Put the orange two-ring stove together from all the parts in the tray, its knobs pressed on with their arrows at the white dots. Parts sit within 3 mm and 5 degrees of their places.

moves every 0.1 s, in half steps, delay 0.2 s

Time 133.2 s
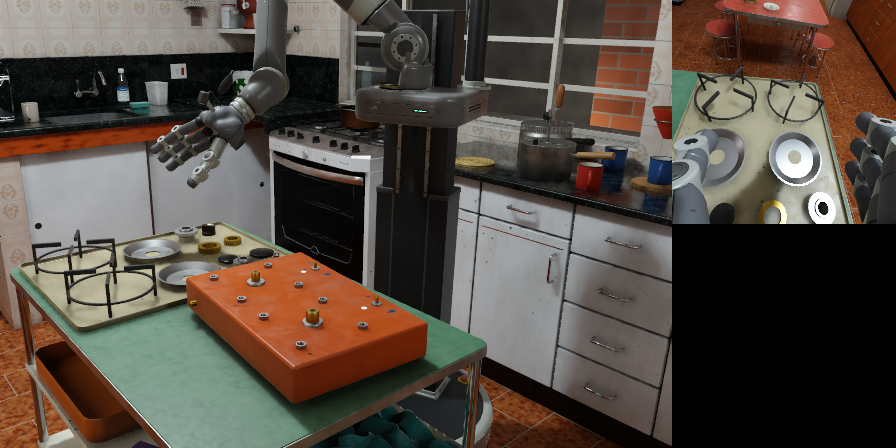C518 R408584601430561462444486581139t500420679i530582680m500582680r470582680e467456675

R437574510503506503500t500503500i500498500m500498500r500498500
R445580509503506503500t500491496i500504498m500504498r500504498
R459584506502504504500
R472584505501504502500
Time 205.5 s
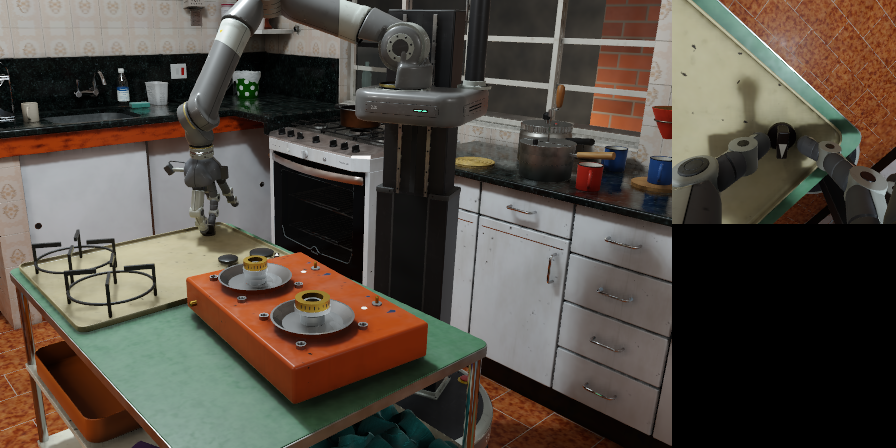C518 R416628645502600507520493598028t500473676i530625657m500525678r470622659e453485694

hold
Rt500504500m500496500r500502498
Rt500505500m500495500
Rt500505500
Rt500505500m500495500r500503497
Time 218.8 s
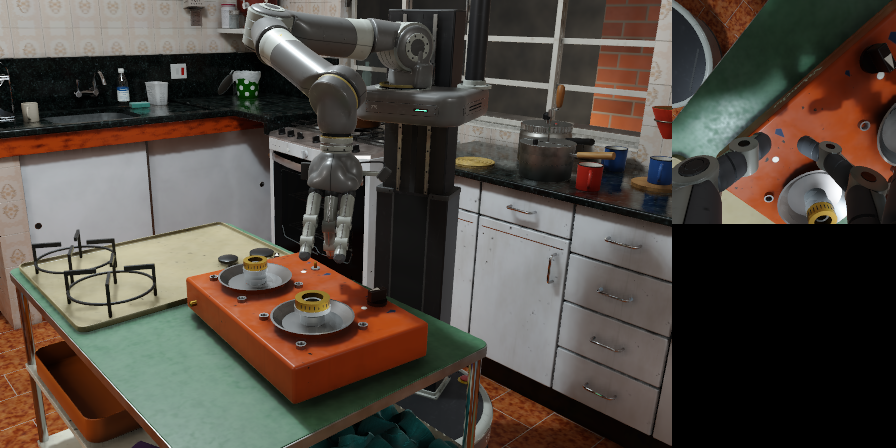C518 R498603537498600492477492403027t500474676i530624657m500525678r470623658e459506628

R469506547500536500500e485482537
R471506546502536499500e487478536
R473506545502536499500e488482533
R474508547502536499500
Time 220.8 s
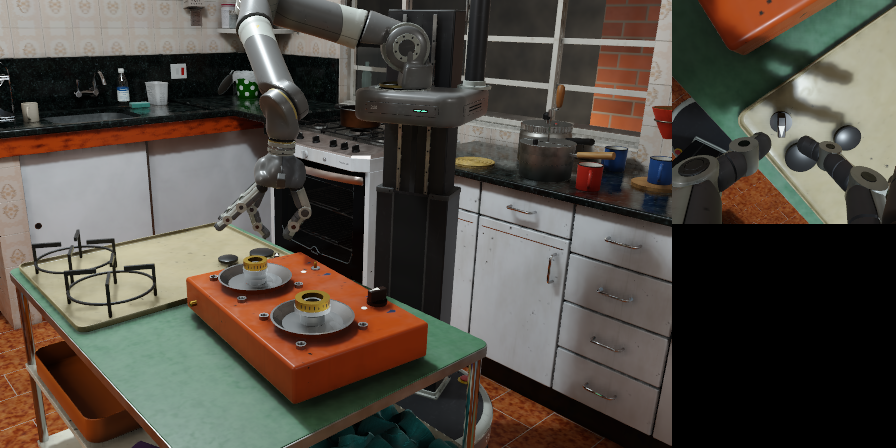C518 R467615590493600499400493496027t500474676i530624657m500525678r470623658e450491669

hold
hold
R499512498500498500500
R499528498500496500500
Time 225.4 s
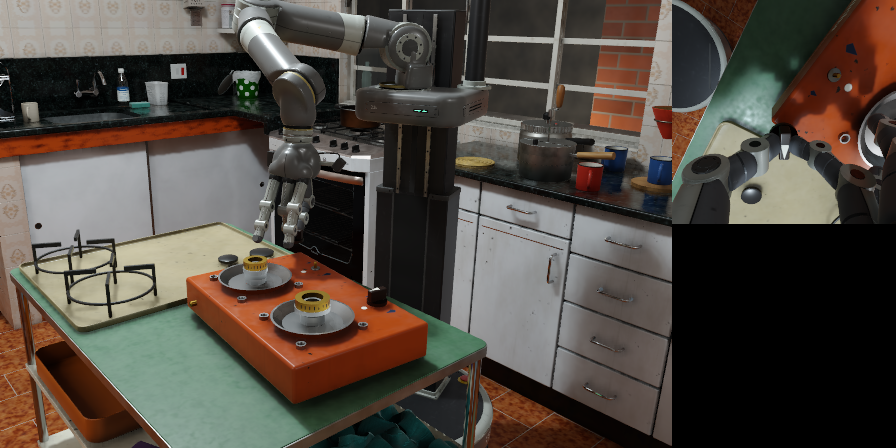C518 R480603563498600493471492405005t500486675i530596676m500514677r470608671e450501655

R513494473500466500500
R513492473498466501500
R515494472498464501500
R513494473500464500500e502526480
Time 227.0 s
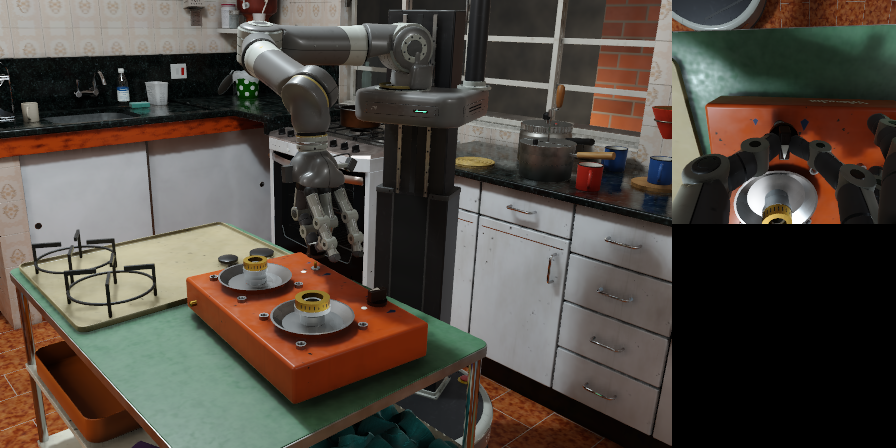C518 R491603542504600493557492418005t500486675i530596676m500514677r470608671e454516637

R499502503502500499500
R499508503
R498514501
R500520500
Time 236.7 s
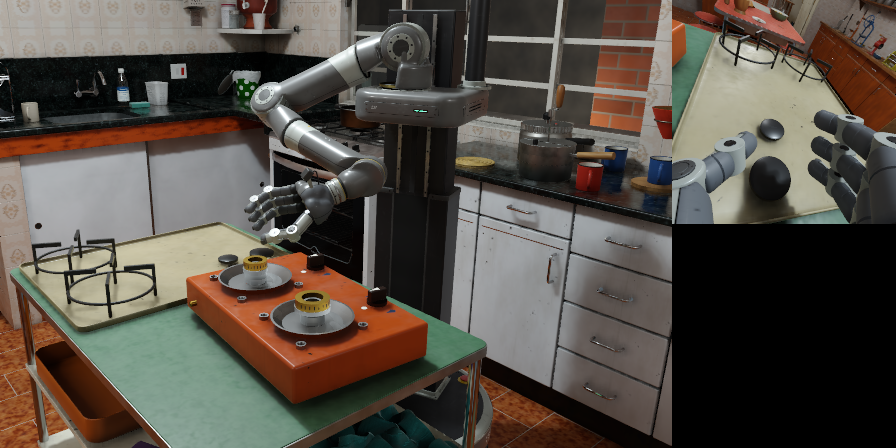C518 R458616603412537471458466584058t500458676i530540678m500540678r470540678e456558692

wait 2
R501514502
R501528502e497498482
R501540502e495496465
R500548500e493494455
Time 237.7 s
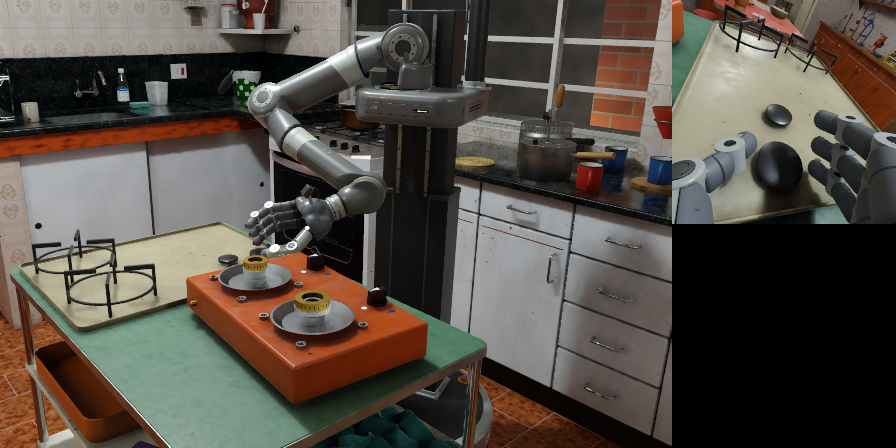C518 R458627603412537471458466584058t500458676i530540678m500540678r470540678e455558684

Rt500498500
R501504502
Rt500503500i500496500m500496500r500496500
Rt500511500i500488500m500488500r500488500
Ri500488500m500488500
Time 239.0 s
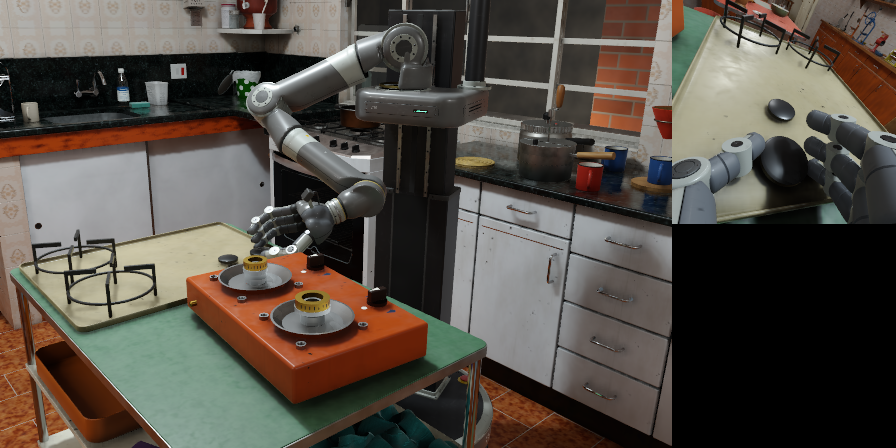C518 R458626603412537471458466584038t500468675i530530676m500530676r470537678e454556683

R515416457501492502500t500510498e490478487
R519430436501488502500
R523450419500486500500
R528468409500482500500t500510498i500498500m500498500r500484497
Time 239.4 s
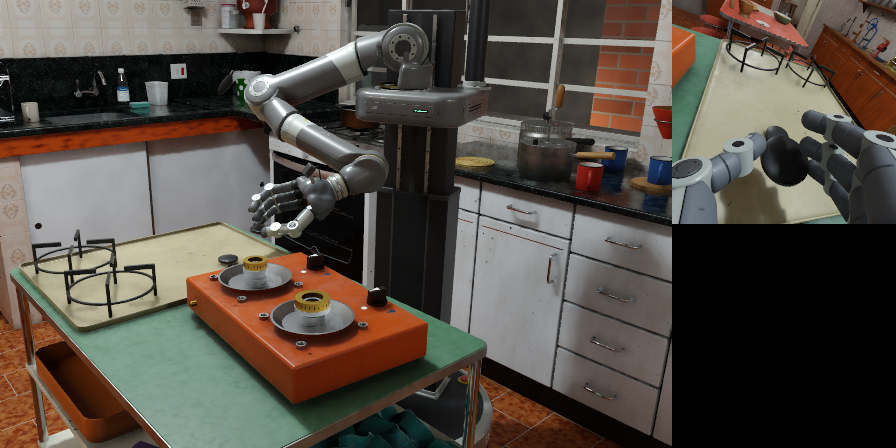C518 R460609596413537467454466582034t500469675i530526676m500526676r470537679e452551681

R531480405501480502500
R531486405500482500500
R531486405500482500500
R530486404500480500500
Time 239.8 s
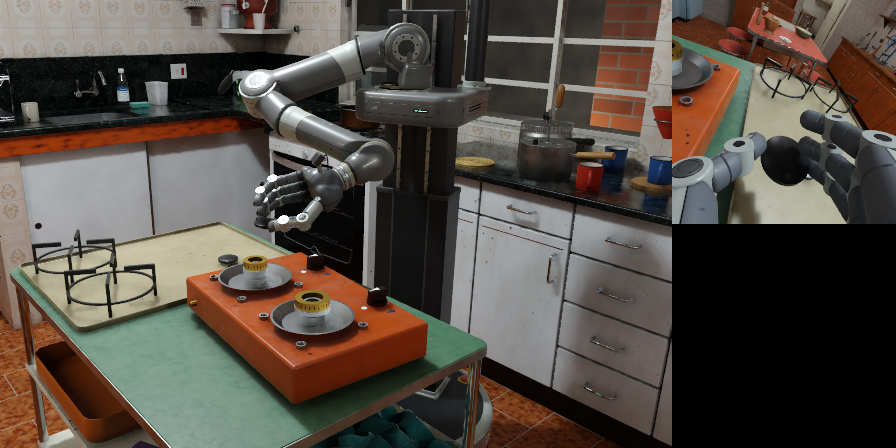C518 R465603579417537458446465576033t500469675i530525676m500525676r470537679e451547668

R530486404500480500500
R531484405500480500500
R531484405502478499500
R530486404501478497500
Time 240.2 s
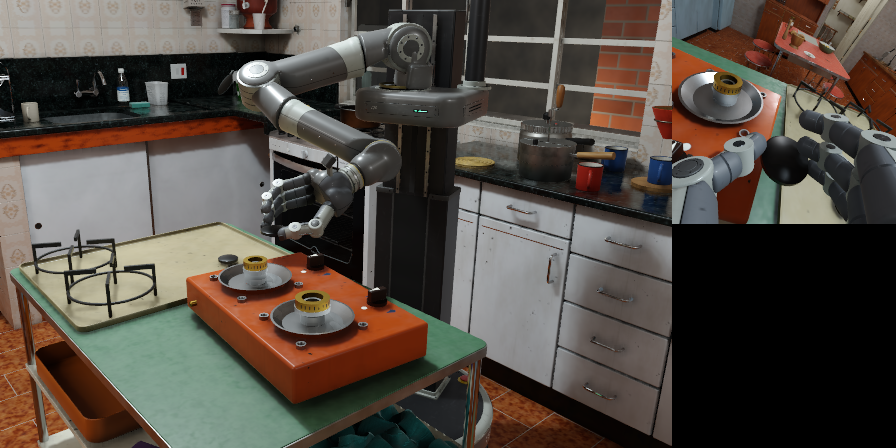C518 R473600555424537447435464567032t500469675i530524676m500524676r470537679e453538646

R528486404499480498500
R529486406500480500500
R528484404502480499500
R528484404501480497500
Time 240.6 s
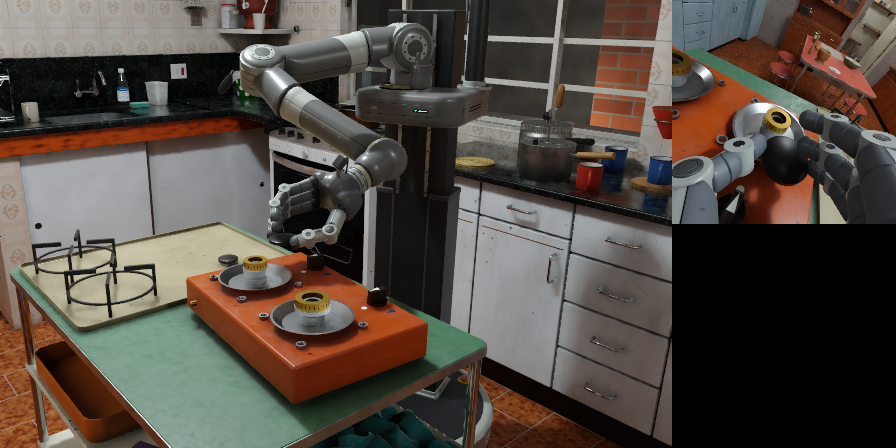C518 R478597536432538437427464558032t500469675i530524676m500524676r470537679e456529635

R528484404499480498500
R528486404500480500500
R528486404500480500500
R526488405502480499500e528480463
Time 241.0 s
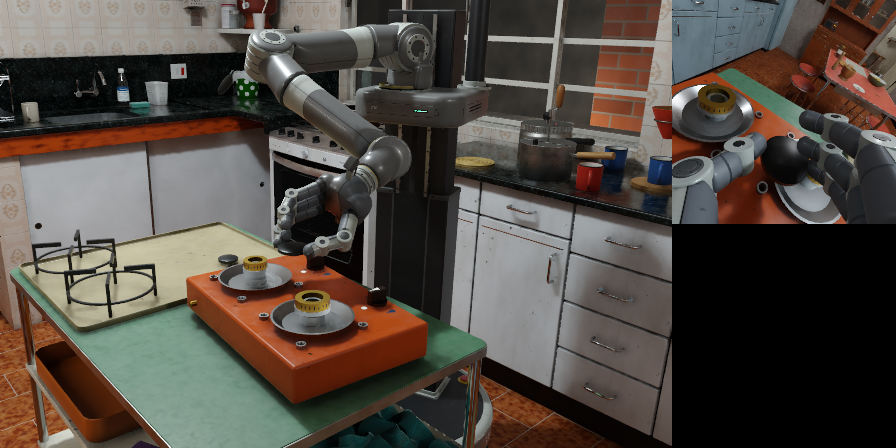C518 R486593512443539428419464546032t500469675i530524676m500524676r470537679e463519620

R524492406502480499500
R524500410500480500500
R518510434500484500500
R510518461
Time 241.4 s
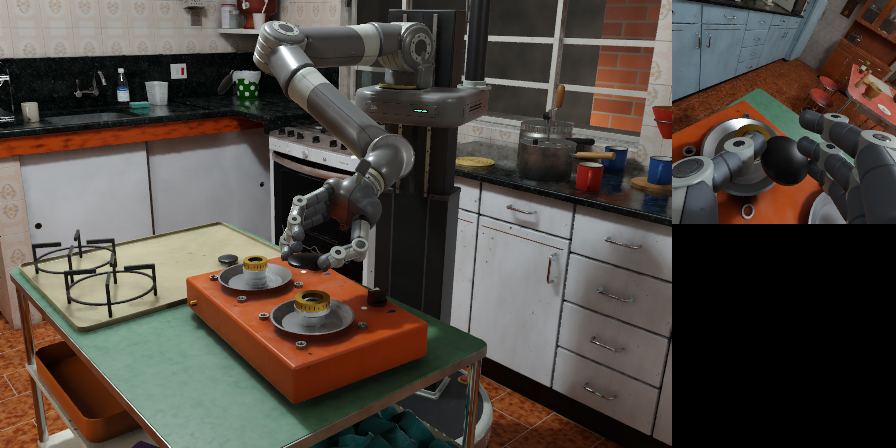C518 R492591490453539421413464534032t500469675i530524676m500524676r470537679e471516611

R502514484499496498500
R498506496
hold
hold
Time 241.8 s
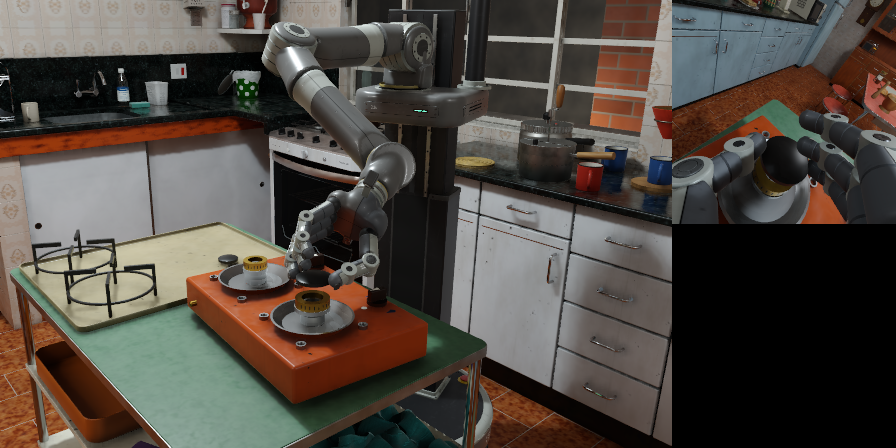C518 R495594482458539418411464528032t500469675i530524676m500524676r470537679e473518608

hold
hold
R498500501r500483496
hold
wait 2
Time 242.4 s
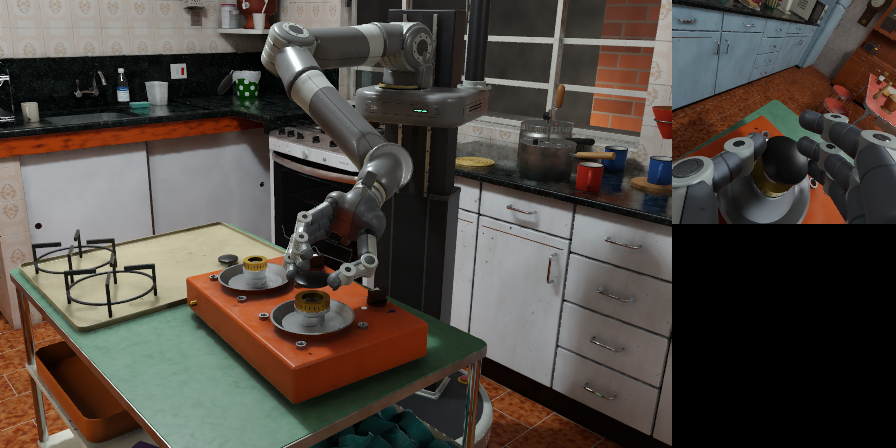C518 R494594482458539418411465528032t500469675i530524676m500524676r470537679e473518609

R500506500499500503500
R500512500497500503500
R501520502
R499522503
R498520501
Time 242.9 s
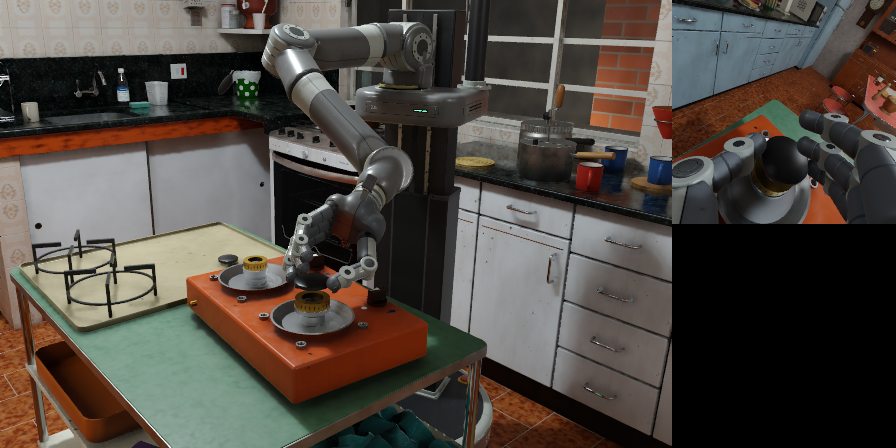C518 R494596482458538418411464529032t500469675i530524676m500524676r470537679e474519608

R500516500
R500512500
R500508500
hold
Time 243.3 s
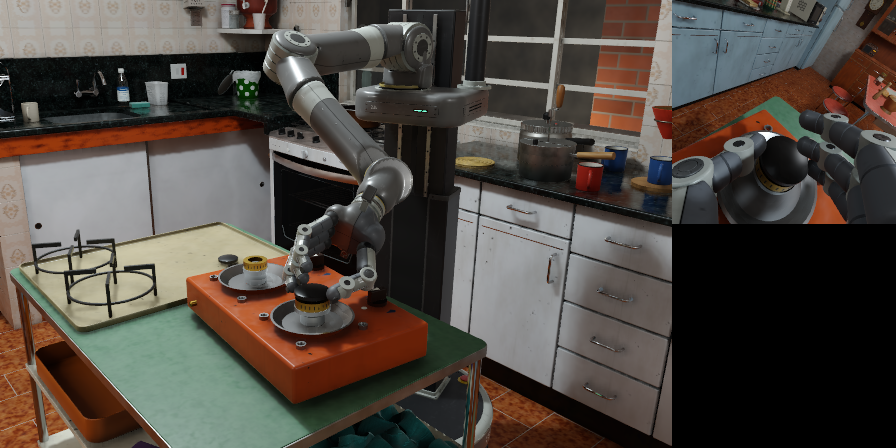C518 R494600483458538418411464529032t500469675i530524676m500524676r470537679e474522608

hold
Rt500508498r500487497
Rt500503499r500496499
Rt500499500i500501500m500501500r500501500
Rt500498500i500502500m500502500r500502500
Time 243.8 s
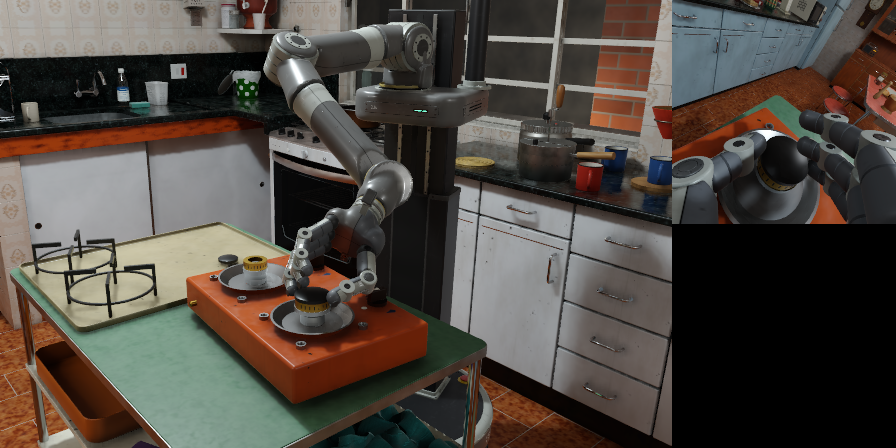C518 R494601482458538418411464529032t500469675i530524676m500524676r470538679e475523607

Rt500496500i500504500m500504500r500503500
Rt500495500i500505500m500505500r500504500
Rt500491500i500512501m500512501r500507499
Ri500512501m500511501r500503499
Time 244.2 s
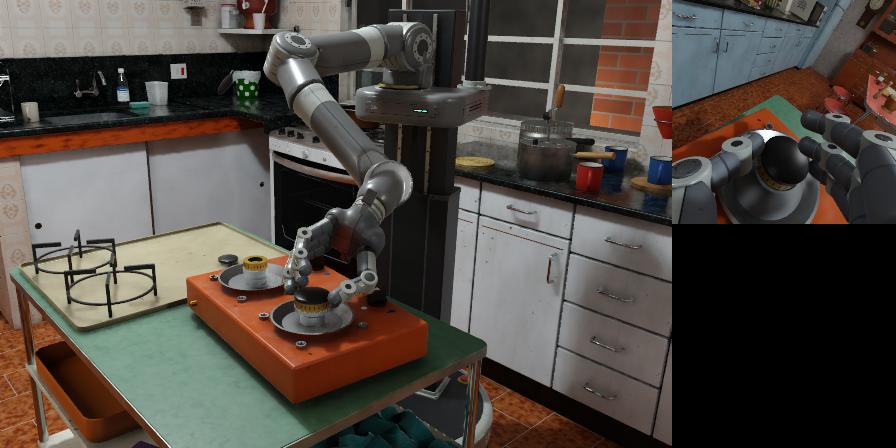C518 R494601482458538418411464529039t500465675i530527676m500527676r470541679e475523607

Ri500510501m500509501r500499499
Ri500505501m500505501r500495500
R500496500
R500480500
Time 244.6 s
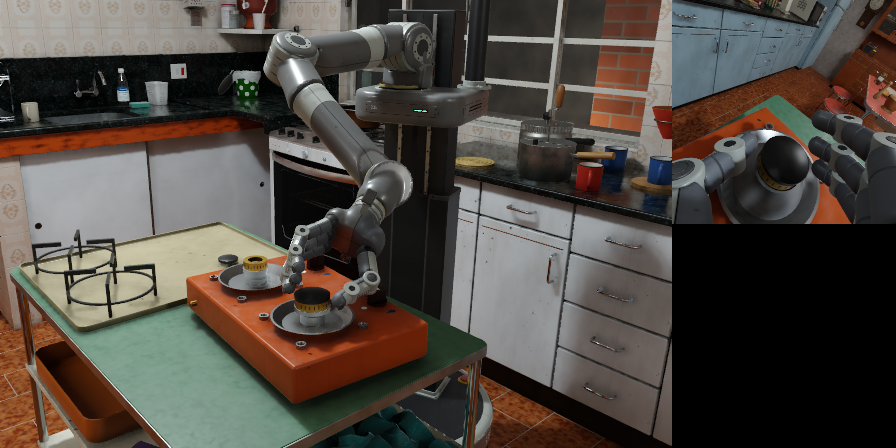C518 R494601482458538418411464529056t500458675i530539677m500538677r470543678e475523607

R496460506e487476512
R486448529500502500500e472470527
R471452557500506500500
R460476577500508500500
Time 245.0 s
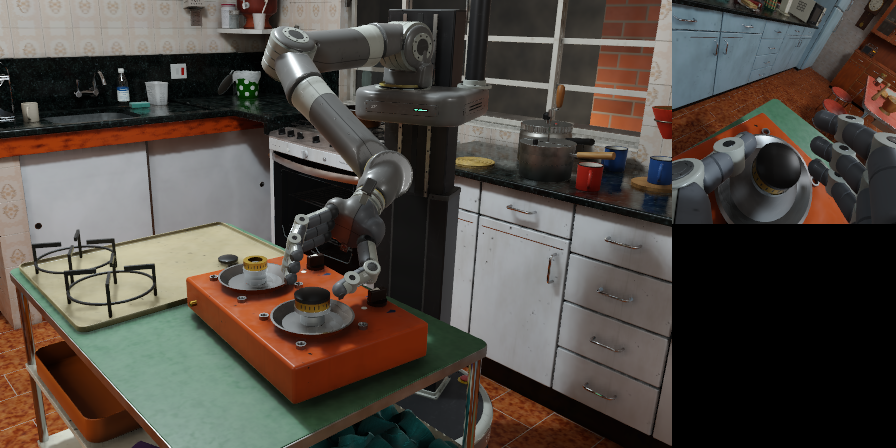C518 R493594485457538418412464529058t500458675i530540678m500539678r470540678e471518610

R456500587501508502500
R453516592501508502500
R454518594501510502500e458510562
R452518595501510502500
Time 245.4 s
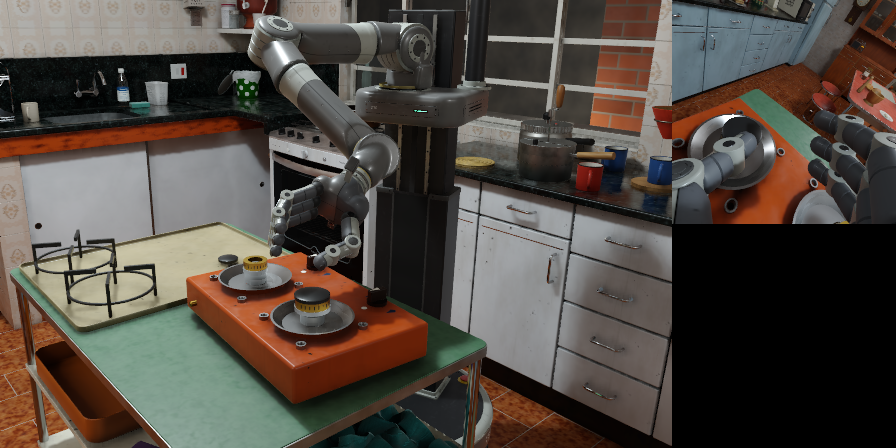C518 R484592504453538420414463534058t500458675i530540678m500539678r470540678e462514623

R452518595501510502500
R453516592501510502500
R454518594501510502500
R452516595501510502500
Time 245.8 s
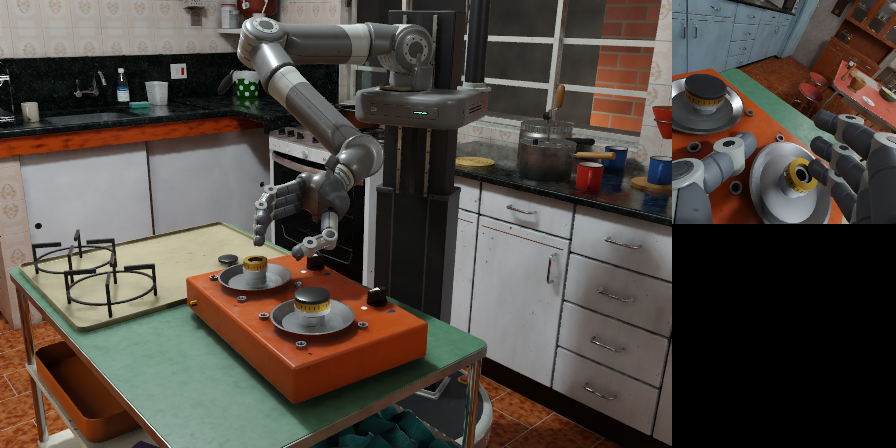C518 R474596525447538424417462540058t500458675i530540678m500539678r470540678e454515637

R452518595500510500500
R453516592500510500500e478508574
R453516592501510502500e481506575
R453518592501510502500e483502576
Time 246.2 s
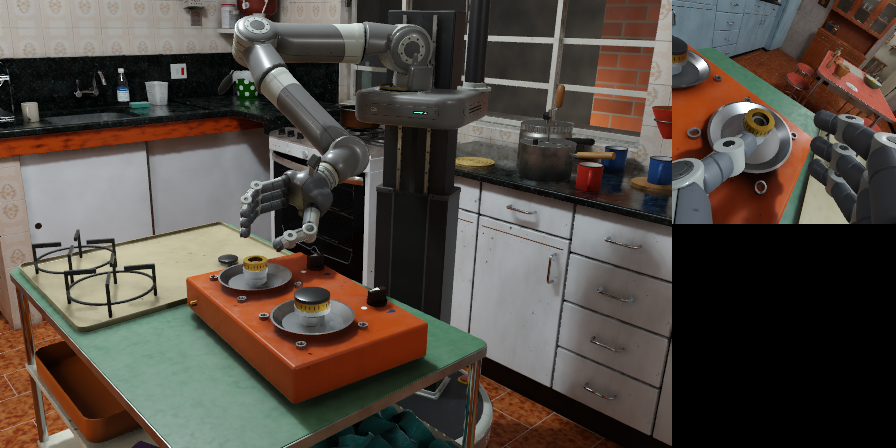C518 R464599545441538428420462545058t500458675i530540678m500539678r470540678e449515653

R453518592501510502500e488498572
R453516592501510502500
R453516592501510502500
R453518592501510502500
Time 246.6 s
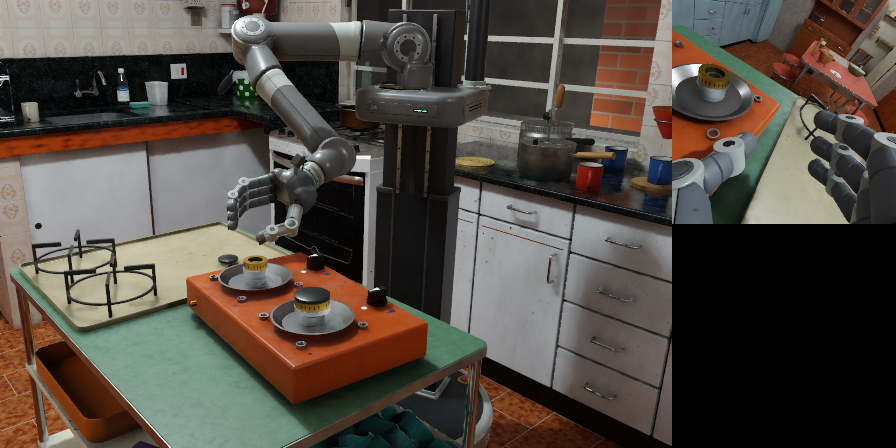C518 R454603566436537433423460551058t500458675i530540678m500539678r470540678e446514669

R455524590501508502500
R459536584501508502500
R464546575501508502500
R475550551500506500500
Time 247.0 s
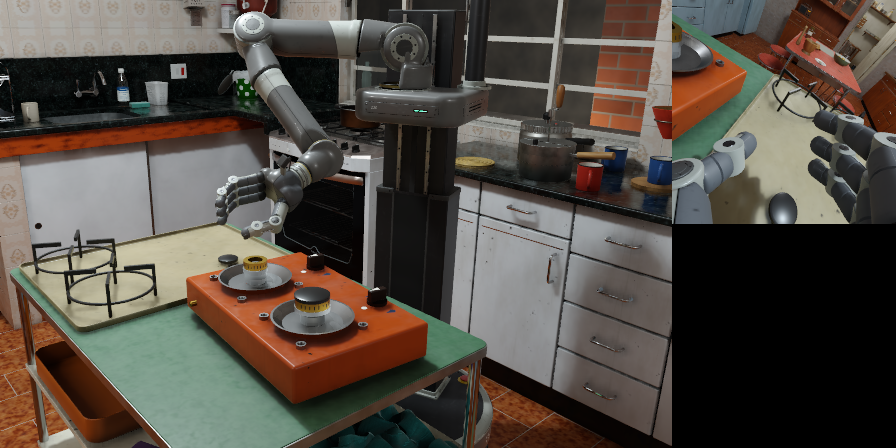C518 R444608586432537437427459555058t500458675i530540678m500539678r470540678e446513683

R486544525
R497528508
hold
hold
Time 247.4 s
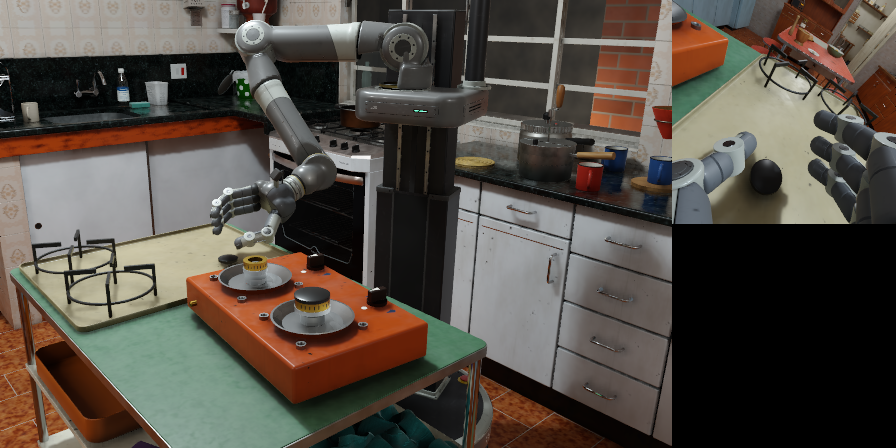C518 R440617594430537439429459557058t500458675i530540678m500539678r470540678e446518687

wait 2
Rt500503501i500496500m500496500r500496500
Rt500504501i500495500m500495500r500495500
Rt500504500i500495500r500495500
Rt500501500i500500501m500500501r500499500
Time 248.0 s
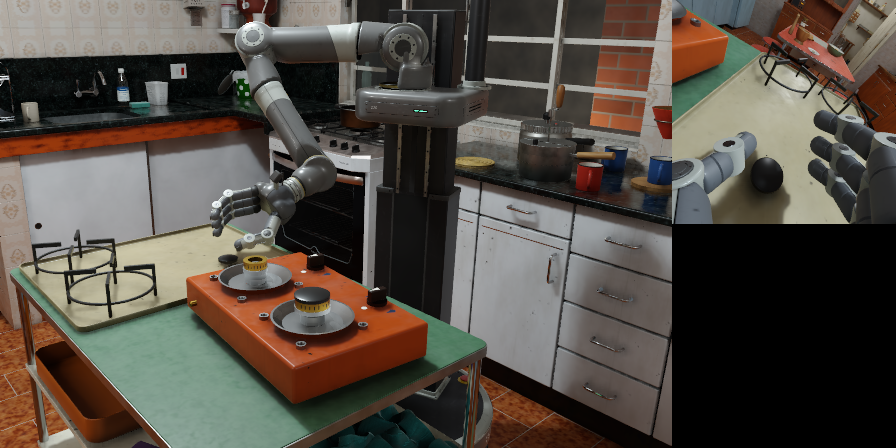C518 R440617593430537439429459557057t500458675i530539678m500539678r470539678e446519687

Rt500509498i500496499m500496499r500495499
Rt500503500i500498500m500498500r500498500
Rt500509498i500494499m500495499r500495499
Rt500499500i500500501m500500501r500500501
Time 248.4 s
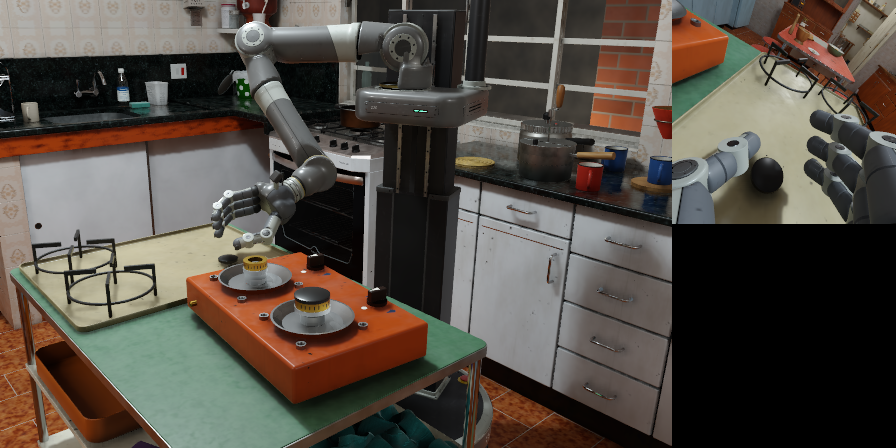C518 R440617593430537439429459557045t500465675i530534678m500534678r470533678e446519687

R500502500i500501500r500501500
R500512500t500497501m500501500
R500524500i500501500
R500540500
R498548501
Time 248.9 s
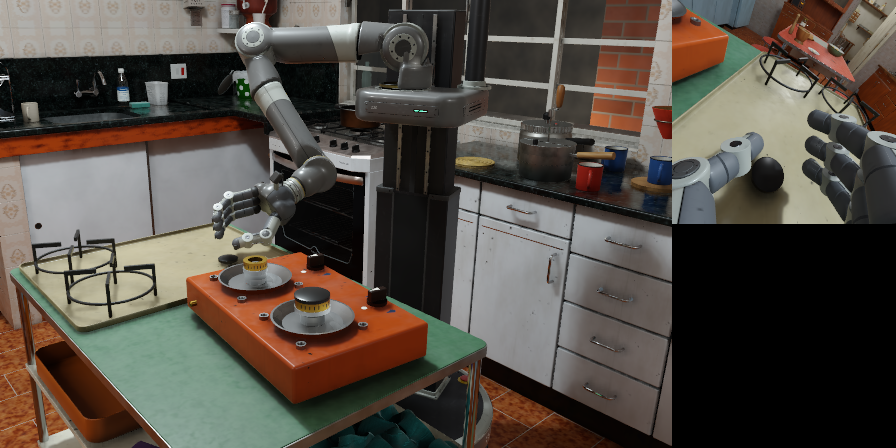C518 R440619593430537439429459557045t500465675i530533678m500533678r470533678e446521686

R500544500
R502532499
R500516500
hold
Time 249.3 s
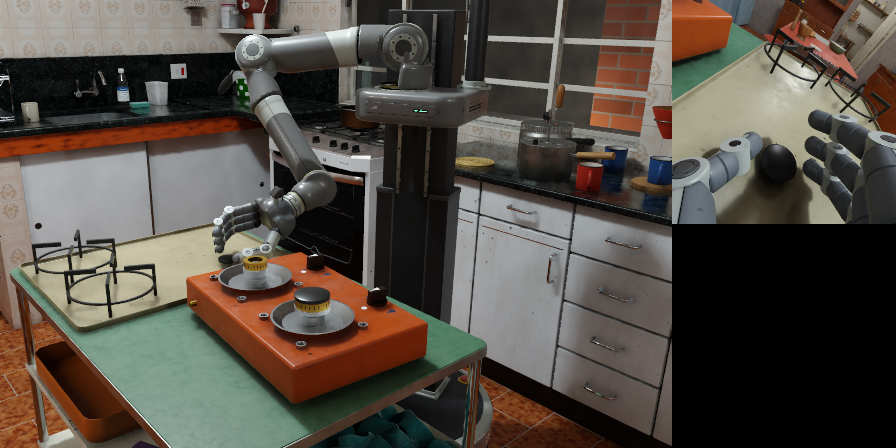C518 R440628593430537439429459557045t500465676i530534678m500533678r470534678e447529685

R499506503t500498501
Rt500497501
R497506503t500502501i500496500m500496500r500496500
Rt500510501i500488500m500488500r500488500
Ri500488500
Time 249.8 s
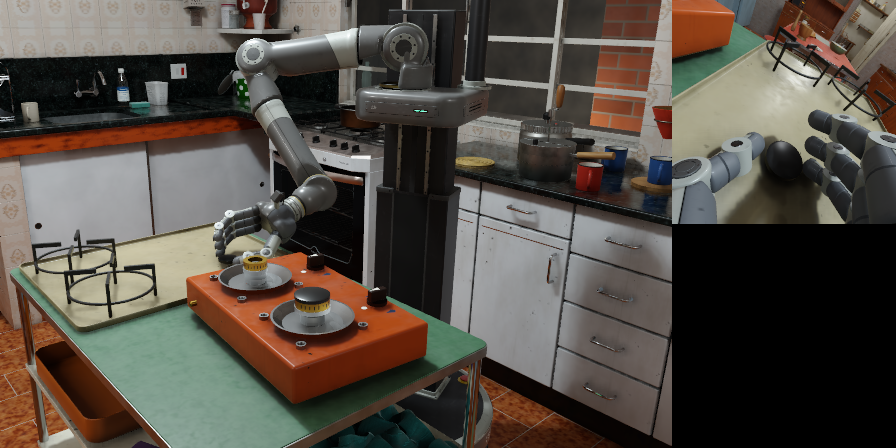C518 R440629593430536438429460557043t500467675i530534678m500533678r470534678e447529685

Rt500499500i500501500m500501500r500501500
Rt500502498i500503499m500503499r500499499
Rt500507497i500501499m500502499r500496498
R500500500t500510496i500496498m500497498r500493497
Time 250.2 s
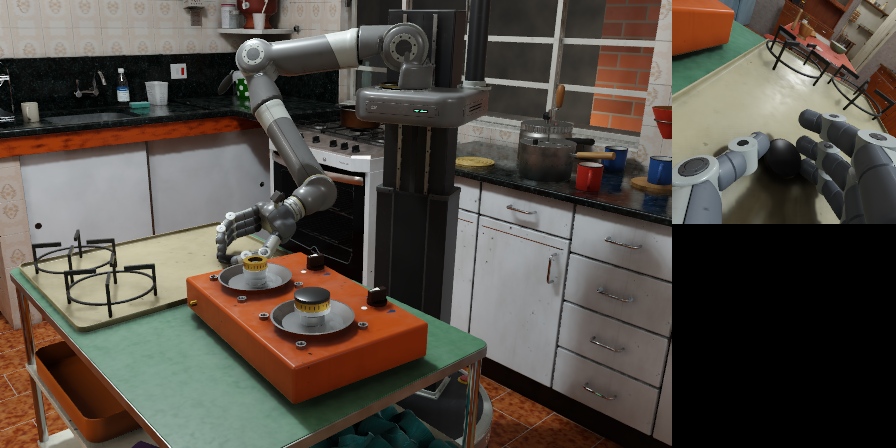C518 R440629593430536439429459557030t500472676i530526678m500525678r470530679e447529685

R500480500
R501456497t500510497i500495499m500495499r500489497
R505428485t500504499i500499500m500498500r500491498
R511414469503496501500t500502500i500500501m500500501r500491499
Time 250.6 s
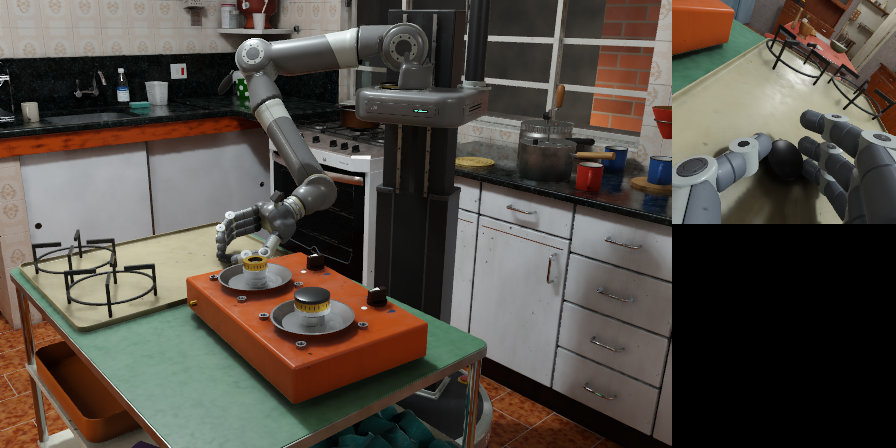C518 R440628593430537439429459557027t500475674i530524676m500525676r470531678e447528685

R520424444503492501500t500504500m500500501r500490499
R528440421501488502500t500506498i500499500r500490498e499458449
R534456408501488502500t500508498m500498500e500472431
R537466405500488500500t500510497i500497499m500498499r500490497e502480430
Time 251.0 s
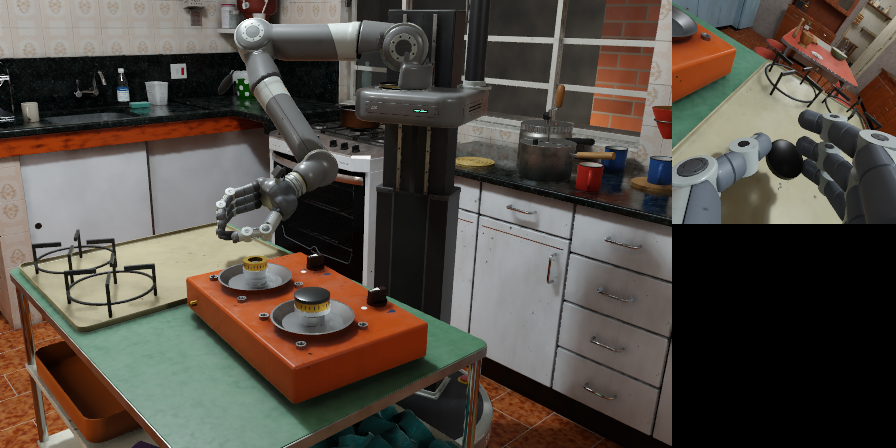C518 R443612587432537437427458554026t500474675i530524677m500523677r470530678e446515683

R537468405500486500500
R535468406503486501500t500510497i500497500m500497500r500487497
R535470406503486501500
R536470403502486499500i500498500m500498500r500486497
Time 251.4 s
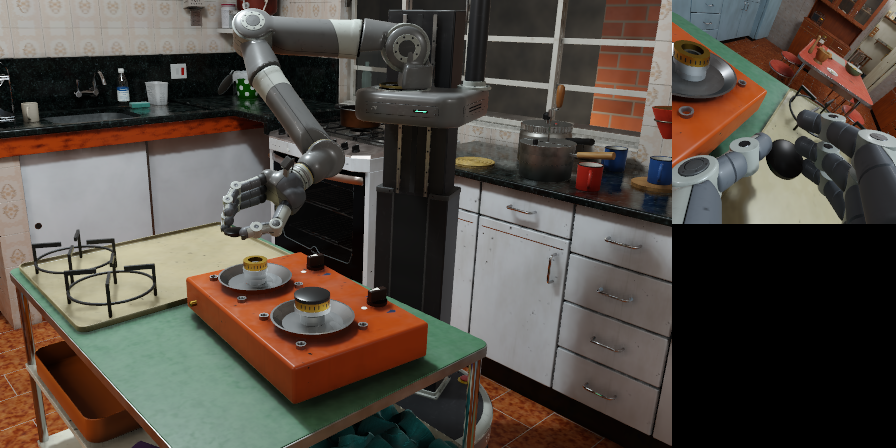C518 R451602563439537430422458546023t500475675i530521676m500521676r470531678e447509664

R537468405500486500500
R535468406501486502500
R535476406503486501500
R536482408502486499500
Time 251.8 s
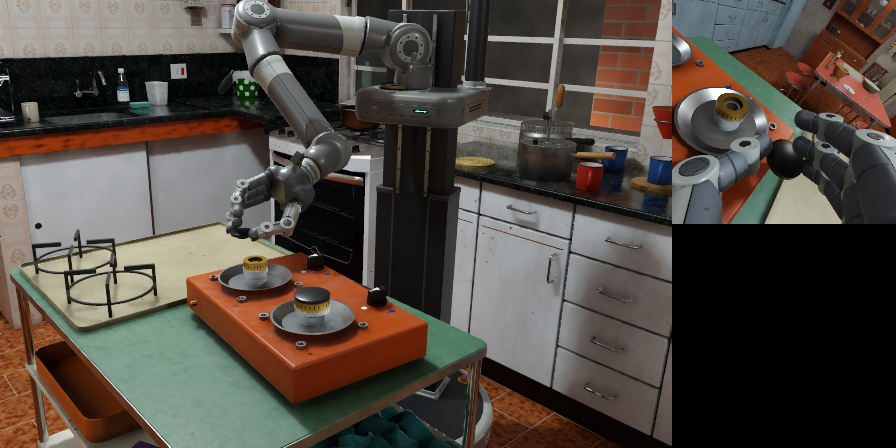C518 R459596542446538425418457537020t500475675i530519676m500519676r470531679e451503649

R528496430502490499500t500510497i500499500m500499500r500485496
R518510458500494500500
R508512482500496500500
hold
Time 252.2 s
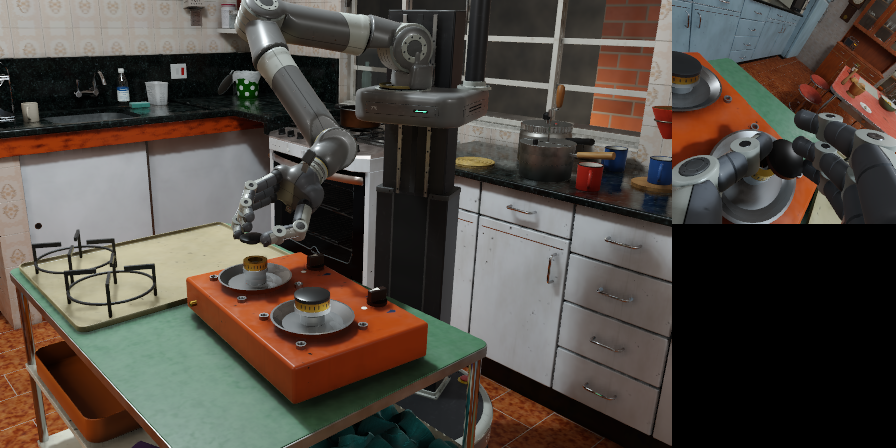C518 R466594524452539421415456530020t500476675i530519676m500519676r470531679e455502638

Rt500508498i500501500m500501500
Rt500504500i500503501m500503501r500488497
Rt500502500
R500504500498500501500t500503499i500503501m500503501r500489497
